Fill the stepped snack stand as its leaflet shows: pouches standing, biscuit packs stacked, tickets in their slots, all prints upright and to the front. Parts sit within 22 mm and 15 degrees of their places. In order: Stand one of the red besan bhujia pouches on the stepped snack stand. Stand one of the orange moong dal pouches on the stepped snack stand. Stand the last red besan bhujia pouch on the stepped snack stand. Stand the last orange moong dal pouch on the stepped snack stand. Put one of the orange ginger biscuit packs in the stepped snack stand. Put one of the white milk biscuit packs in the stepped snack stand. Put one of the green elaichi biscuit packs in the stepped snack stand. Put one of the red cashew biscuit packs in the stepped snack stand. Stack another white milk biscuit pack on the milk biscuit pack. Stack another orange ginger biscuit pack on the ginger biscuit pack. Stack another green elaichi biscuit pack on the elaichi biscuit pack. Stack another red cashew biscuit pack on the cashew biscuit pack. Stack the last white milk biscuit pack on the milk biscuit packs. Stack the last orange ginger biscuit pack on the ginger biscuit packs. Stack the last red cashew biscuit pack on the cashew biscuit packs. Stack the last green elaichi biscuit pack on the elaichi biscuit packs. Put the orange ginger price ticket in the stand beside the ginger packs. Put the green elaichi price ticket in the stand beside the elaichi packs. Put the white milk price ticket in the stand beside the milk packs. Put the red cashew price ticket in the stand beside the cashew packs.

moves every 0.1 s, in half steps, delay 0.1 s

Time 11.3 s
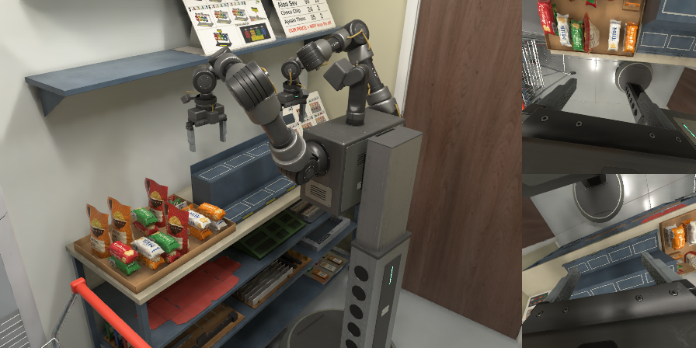C527 R527645652500600500426500433110e585567686 L455636581500600500574500567110e490572528

hold
R500496500 L500496500
R500488500e500490500 L500488500e500490500
R500478500e498478501 L500478500e499478498
R502468499e499464502 L502468499e498466499
R502458499e500458500 L502458499e500458500
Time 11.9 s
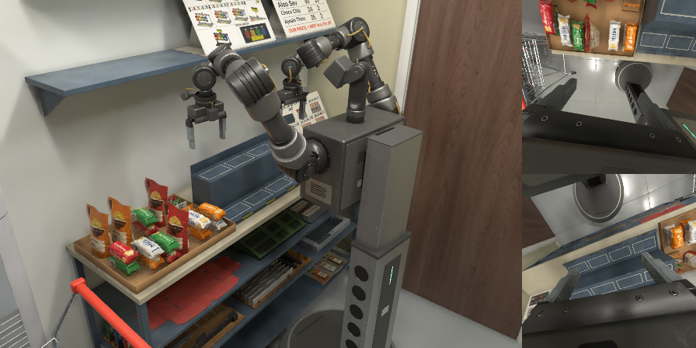C527 R526641652500600500426500433110e585565685 L455633581500600500574500567110e490570528

R500448500e503454497 L501448502e506452505
R500446500e505454494 L501444502e506450507
R501452502e503454497 L502450499e503454503
R501458502e500458500 L502458499e500458500
R500458500e500458500 L500458500e500458500
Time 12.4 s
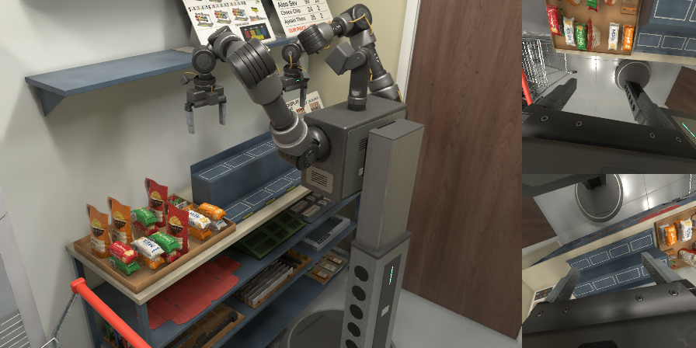C527 R527629652500600500426500433110e586553685 L455620581500600500574500567110e491558529

R499460498e498458501 L498460501e500458500
R500458500e500458500 L500458500e500458500
R502460499e501458502 L500460500e498460499
R502458499e500458500 L500458500e500458500
R500456500e500458500 L502456499e500458500
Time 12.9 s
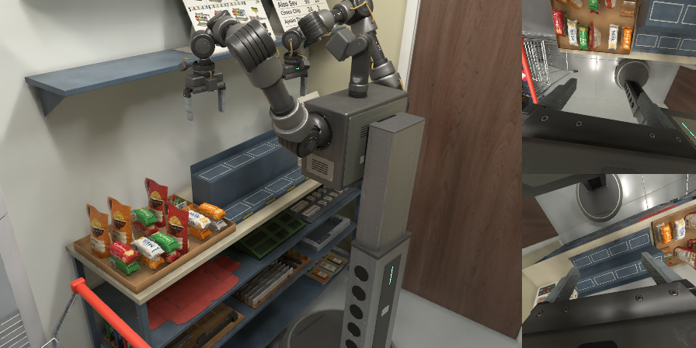C527 R527618652500600500426500433110e586542685 L455609581500600500574500567110e491547529

R500456500e500456500 L502454499e502456499
R500458500e500456500 L500456500e500456500
R501458502e501458502 L500458500e498458501
R501460502e499458502 L501460502e498460499
R500456500e500456500 L501458502e500456500
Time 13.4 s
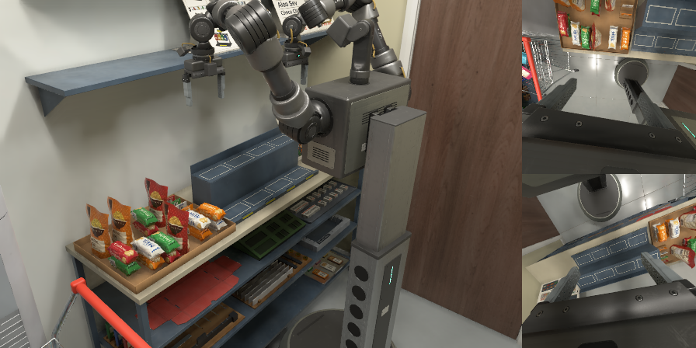C527 R527606652500600500426500433110e586531685 L455598581500600500574500567110e491536529

R500456500e500456500 L500456500e500456500
R502456499e500456500 L500456500e500456500
R502460499e499458502 L502460499e497460497
R500468500e495462506 L502468499e494464493
R500478500e495470506 L500478500e494472495
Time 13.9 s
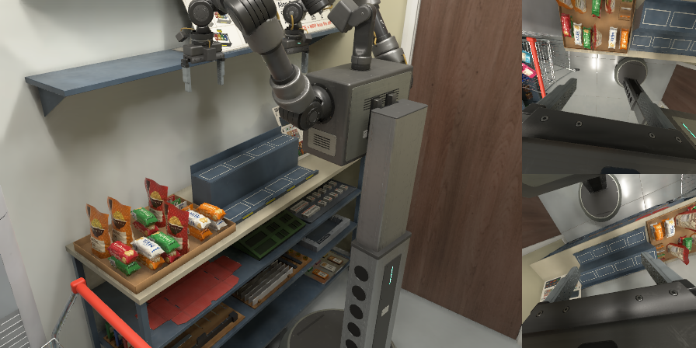C527 R527595652500600500426500433110e586519685 L455587581500600500574500567110e491525529

R500490500e497486503 L500490500e498486499
hold
hold
hold
hold
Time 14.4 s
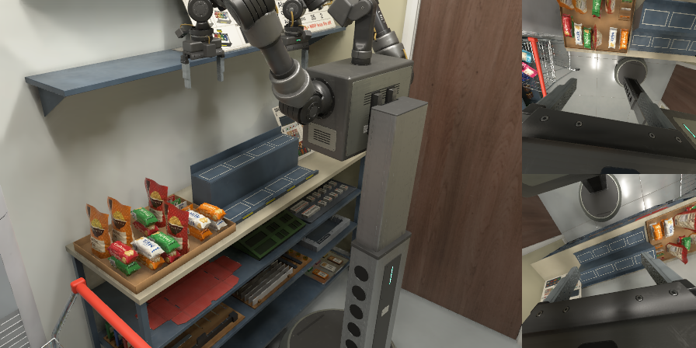C527 R526594652500600500426500433110e585516686 L455585581500600500574500567110e490521528

B500500501
B500500504
B500500510
B500500517
B500500523
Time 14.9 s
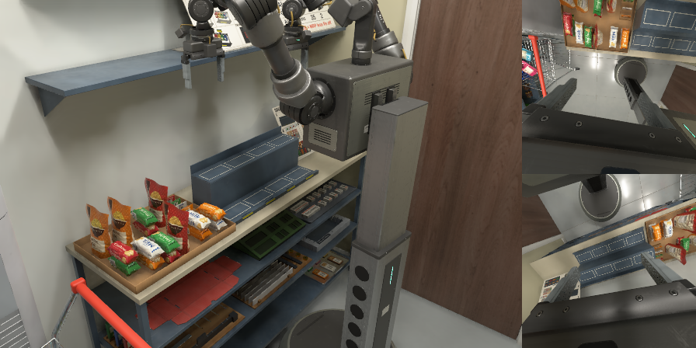C527 R525594651500600500428500431110e583515686 L455585578500600500572500569110e492521525

B500500528
B500500534
B500500540
L499500498 B500500545
R499500498 B500500549
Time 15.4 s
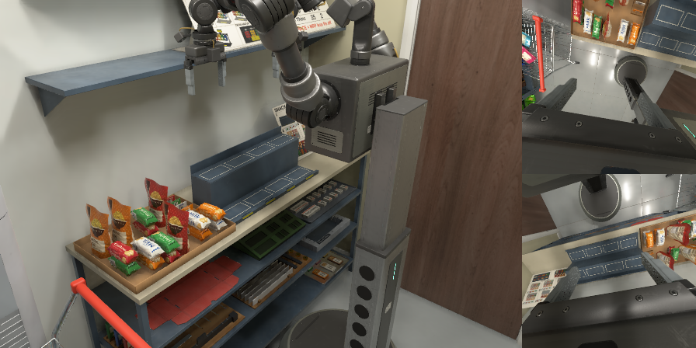C527 R520593643500600500436500423110e574515685 L459585562500600500563500577110e500521516

L501498498 B500500554
B500500559
B500500564
L502500499 B500500568
B500500571
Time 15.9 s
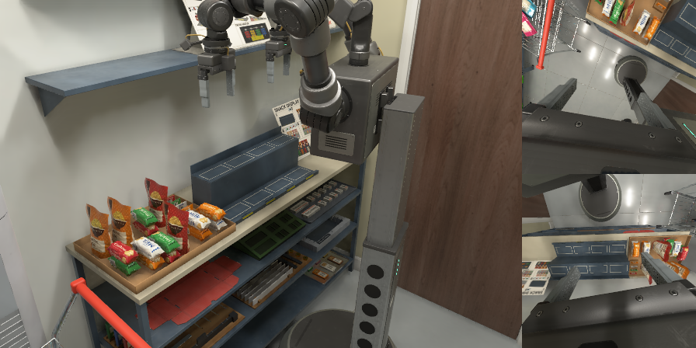C527 R512594627500600500455500411110e557516680 L471585535500600500545500589110e520521500

B500500574
B500500577
B500500580
B500500581
B500500583
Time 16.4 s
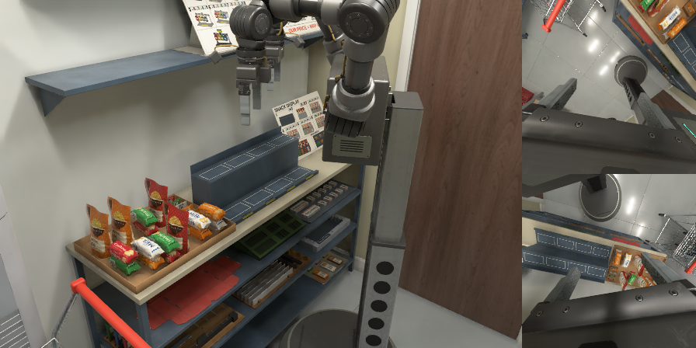C527 R508594604500600500482500402110e536516668 L495585504500600500518500598110e552521485

B500500586
B500500585
B500500585
B500500587
L502498501 B500500586
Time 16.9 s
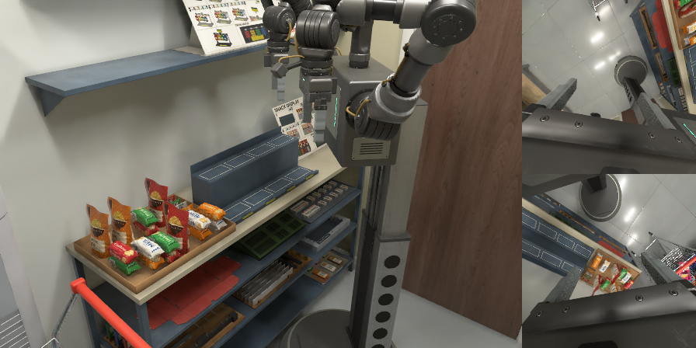C527 R512594576500600500517500402110e515516644 L534585478500600500482500598110e598521480

B500500584
B500500583
L501500502 B500500581
B500500579
B500500577
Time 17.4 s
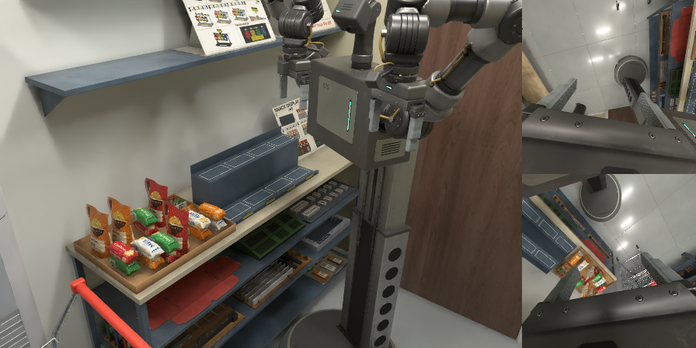C527 R522594556500600500544500410110e506515624 L571585468500600500456500590110e628521487

B500500574
B500500569
B500500566
B500500563
L498498501 B500500558
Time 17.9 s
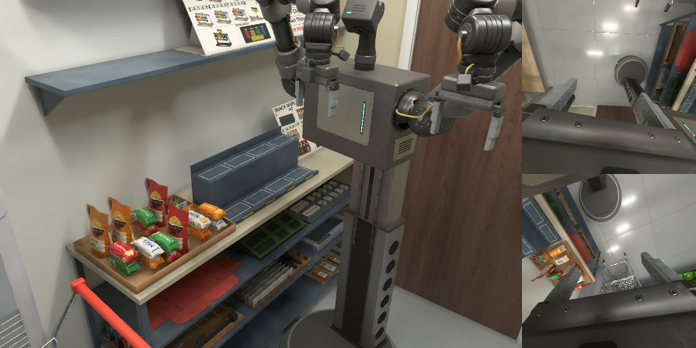C527 R538594540500600500568500427110e503515597 L610585469500600500432500573110e662521505

B500500553
B500500548
L498500501 B500500542
B500500538
B500500532
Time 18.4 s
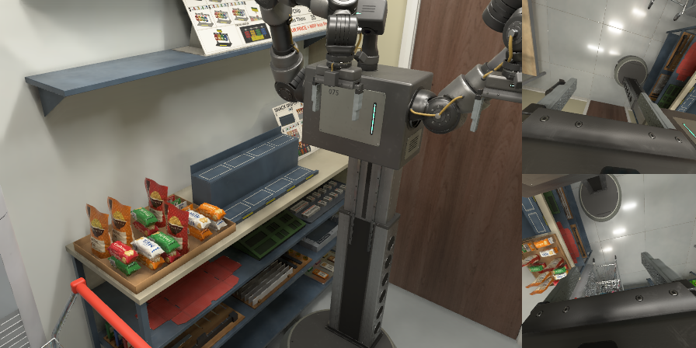C527 R548594532500600500579500439110e505515585 L631585474500600500421500561110e675521518

B500500526
L496500501 B500500521
B500500514
R496500501 B500500508
B501500503
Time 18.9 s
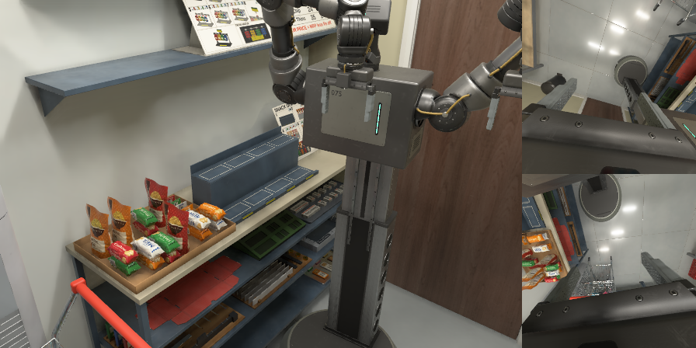C527 R554593529500600500584500445110e507515577 L641585478500600500416500554110e683521526

B506500501
B514500500
L496500495 B523500499
B532500499
B541500499
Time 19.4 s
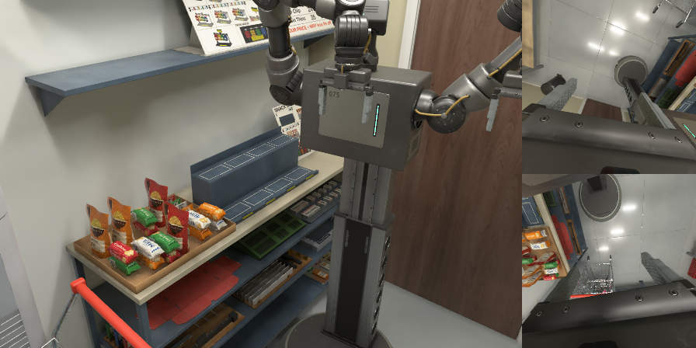C527 R551593524500600500584500446110e503515572 L638585473499600499416500554110e680521522

B548500499
B554500499
B560500499
B563500499
B567500499
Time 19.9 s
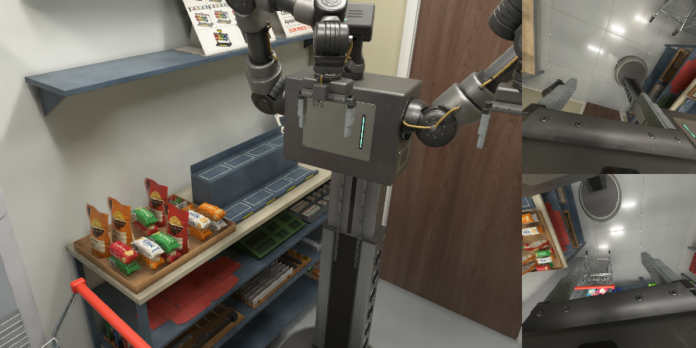C527 R532593497500600500584500445110e485515544 L619585445500600500416500554110e661521493

B569500499
B570500499
B569500499
B569500499
B565500499
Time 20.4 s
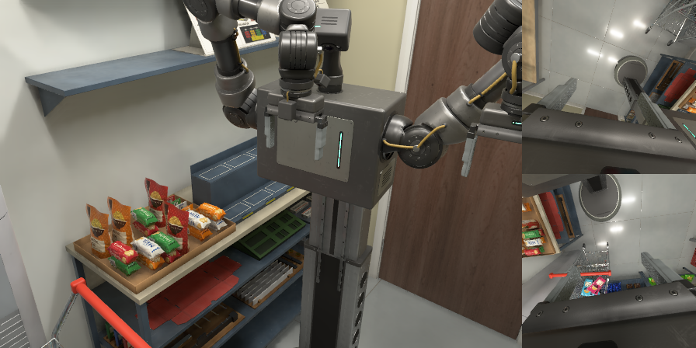C527 R511594465500600500584500445110e464515513 L598585413500600500416500555110e640521461

B561500499
B555500499
B550500499
B542500499
B535500500
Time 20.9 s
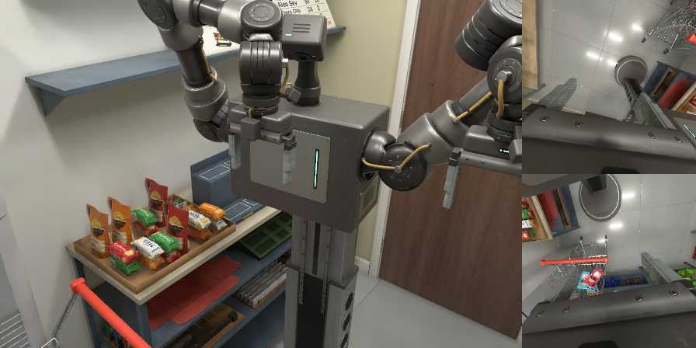C527 R495594440500600500583500445110e448516489 L581585388500600500416500555110e624521437

B526500500
B517500500
B509500500
B502500498
B499500492
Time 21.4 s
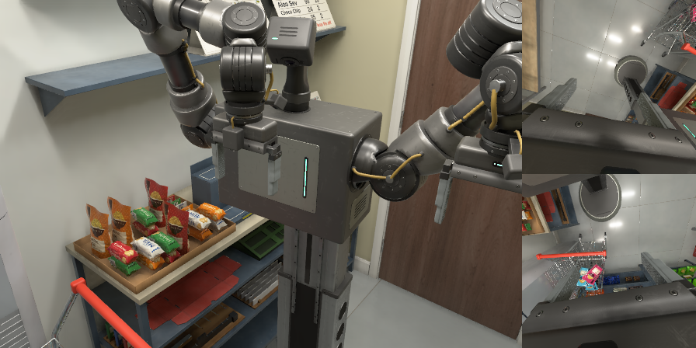C527 R490594433500600500583500445110e444516482 L577585381500600500416500555110e620521430

B499500485
B500500477
L493500496 B500500470
B500500464
R496500501 L496500499 B500500457
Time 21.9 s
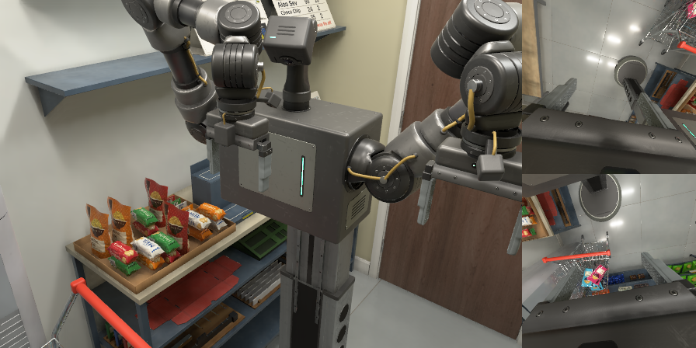C527 R484594438500600500578500437110e442515490 L565585378500600500422500562110e612521421

B500500451
B500500445
L499498502 B500500441
B500500435
B500500430
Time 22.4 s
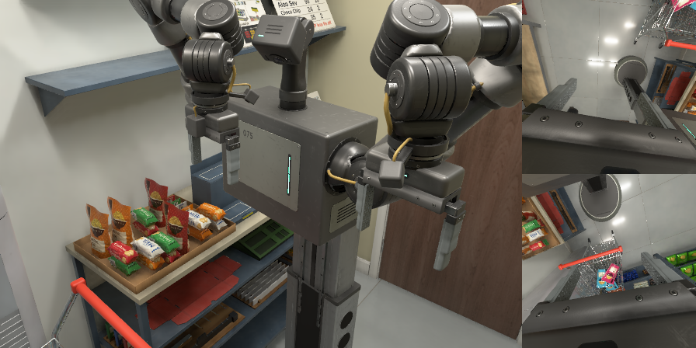C527 R472593447500600500565500424110e440515504 L541585373500600500435500576110e597521408

B500500427
L499500502 B500500424
B500500421
B500500420
B500500417
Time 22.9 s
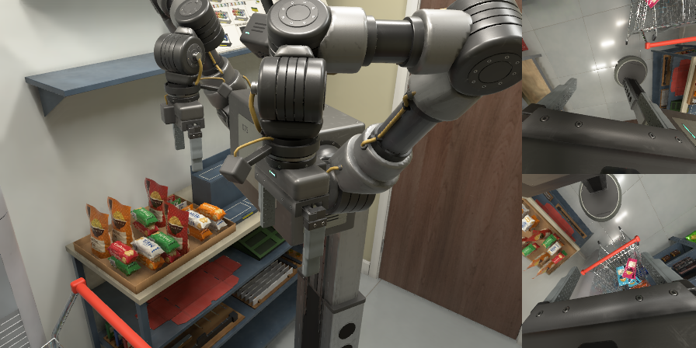C527 R457593464500600500540500409110e443515528 L502585374500600500459500591110e567521392

B500500416
R498500501 L498500501 B500500414
B500500416
B500500417
B500500419
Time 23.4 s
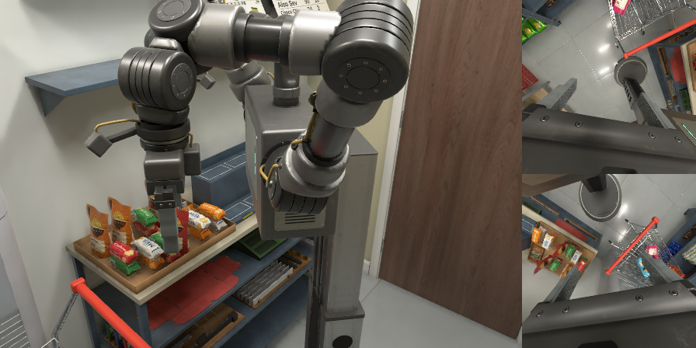C527 R447594487500600500510500400110e454515552 L461585387500600500490500599110e529521385

B500500420
B500500424
B500500426
L502500499 B500500430
B500500435
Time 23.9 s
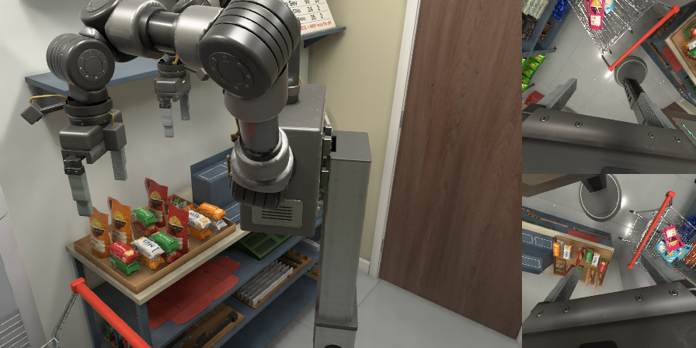C527 R446593511500600500481500402110e471515571 L430585411500600500519500598110e494521389

B500500440
B500500445
B500500451
L501498498 B500500458
R501500498 B500500464
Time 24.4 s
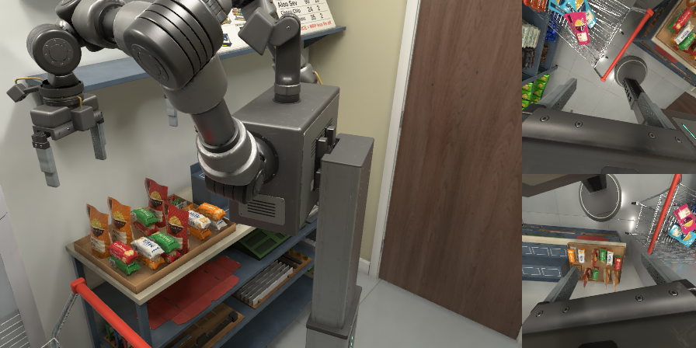C527 R448594527500600500461500408110e486515581 L413585433500600500539500592110e469521398

L501500498 B500500470
B500500477
B500500484
R499498498 L501500498 B500500492
hold
